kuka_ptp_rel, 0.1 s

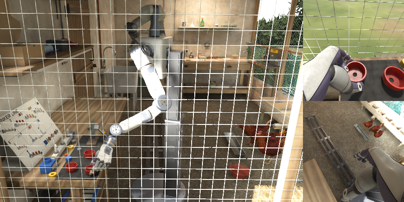R joints -17 142 51 139 -48 98 28, 300 -251 1350, 38 -8 -92, -61 -77 -18, 96, tips 15 -12 123, 21 106 124, 4 106 125, -13 107 122, -28 104 102. L joints -34 15 48 87 -9 -36 112, 147 723 877, 54 32 -78, 51 -86 0, 35, tips 15 -13 124, 15 -81 126, 6 -44 72, -10 -40 64, -21 -39 58. Torso joints 895. Base. Camera -456 1618 1571, 29 -91 -31, -95 -31 1

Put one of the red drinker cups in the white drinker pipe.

R: PTP_REL {A1 0.02, A2 -0.06, A3 -0.02, A4 0.03, A5 -0.03, A6 0.01, A7 -0.01}
L: PTP_REL {A1 -0.08, A2 0.01, A3 0.01, A4 0.74, A5 0.18, A6 -0.69, A7 -0.15}
L: GRIP(19.8)
L: SET_thumb({thumb_x -0.1, thumb_y -1.8, thumb_z 0.1})
L: SET_index({index_x -0.1, index_y 1.8, index_z 0.1})
L: SET_middle({middle_x 0.0, middle_y -0.1, middle_z -1.8})
L: SET_ring({ring_x 0.0, ring_y 0.0, ring_z -1.8})
